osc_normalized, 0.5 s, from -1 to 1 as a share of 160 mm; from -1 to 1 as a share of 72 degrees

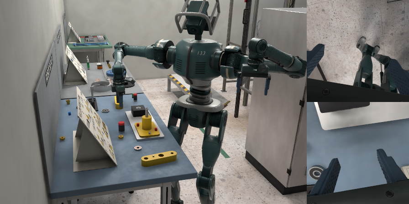R 285 -381 953, 0 0 -100, 65 76 0, 64. L 311 390 1168, 0 0 -100, 34 -94 0, 110. Base. Camera 1668 674 1608, -81 -48 -35, -51 86 0

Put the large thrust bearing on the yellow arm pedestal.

[-0.167, -0.656, -0.202, 0.002, 0.005, -0.491, -0.16, 0.000, 0.000, 0.000, 0.000, 0.000, 0.000, -1.00, 0.000, 0.000, 0.000]
